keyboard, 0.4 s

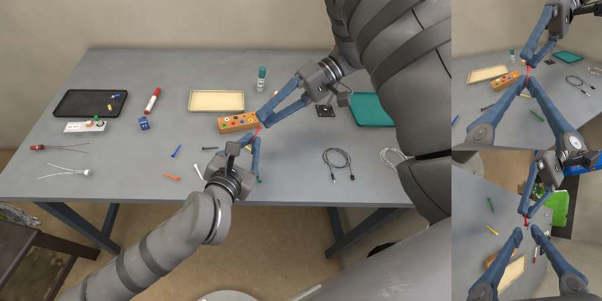R 99 422 423, -78 56 -28, -52 -83 -22, 20. L 65 453 372, 41 24 88, 87 19 -45, 3. Camera 588, 0 80 61, 100 0 0

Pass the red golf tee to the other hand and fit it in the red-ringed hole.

R> a13 f12 s18 L> x3
